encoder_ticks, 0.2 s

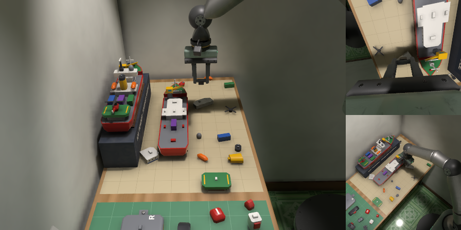R joints 26 43 19 83 -16 56 -89, 618 -144 140, 0 0 -100, 100 -7 0, 33. Torso joints 515. Camera 660 850 649, 6 -83 -55, -100 -3 -6
2348,2542,2265,2998,1871,2685,1033,33,515

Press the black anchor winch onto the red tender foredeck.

2354,2617,2262,2855,1860,2748,981,28,515
